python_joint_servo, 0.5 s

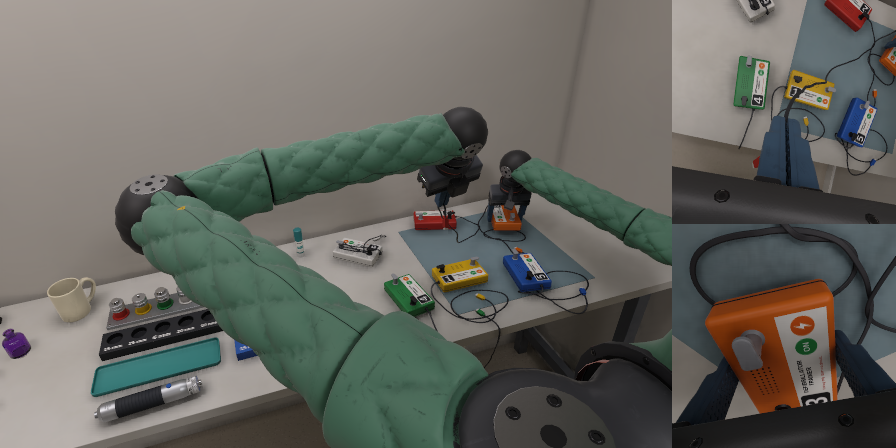R joints 52 29 -42 65 40 -86 41, 1006 -368 32, 22 -9 -97, 37 93 0, 80. L joints 95 35 -89 122 68 -84 -88, 704 7 343, 45 -9 -89, 4 -99 12, 1. Torso joints 737. Camera -66 406 845, 82 -18 -54, -26 -96 -8
right.servo_j([0.909, 0.513, -0.740, 1.137, 0.698, -1.498, 0.715])
right.gripper.move(0.080)
left.servo_j([1.655, 0.614, -1.560, 2.131, 1.182, -1.467, -1.534])
left.gripper.move(0.001)
torso.move(0.737)

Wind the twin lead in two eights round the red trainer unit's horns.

right.servo_j([0.953, 0.501, -0.744, 1.232, 0.700, -1.621, 0.827])
right.gripper.move(0.068)
left.servo_j([1.655, 0.614, -1.560, 2.132, 1.182, -1.466, -1.534])
left.gripper.move(0.000)
